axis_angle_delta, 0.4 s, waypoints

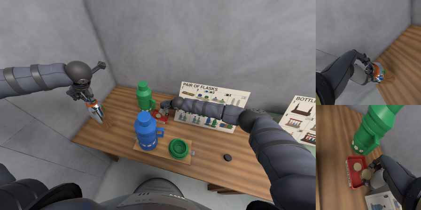R 594 -7 861, -1 0 -100, 83 56 -1, 19, tips 17 23 125, 15 70 125, 6 45 63, -10 43 56, -22 42 51. L 473 378 1093, 0 0 -100, -39 -92 0, 33, tips 15 -23 124, 24 -68 125, 6 -73 126, -10 -43 56, -22 -42 51. Base. Camera 128 6 1481, 65 5 -76, 7 -100 0

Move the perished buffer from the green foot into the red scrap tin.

right position: 0.1 0.2 -3.6; rotation: -0.10 -0.63 0.77 0.1; gripper: 0.3; thumb: 0.1 1.5 -0.3; index: 0.2 -1.4 -0.3; middle: 0.0 0.0 0.0; ring: 0.0 0.0 0.0; little: 0.1 -0.1 0.1
left position: 0.0 0.0 0.1; gripper: 1.8; thumb: 0.3 -3.2 -1.1; index: -0.2 1.5 -0.4; middle: -0.1 2.2 -1.0; ring: 0.0 0.0 0.0; little: 0.0 0.0 0.0
base: 0.0 0.0 0.0
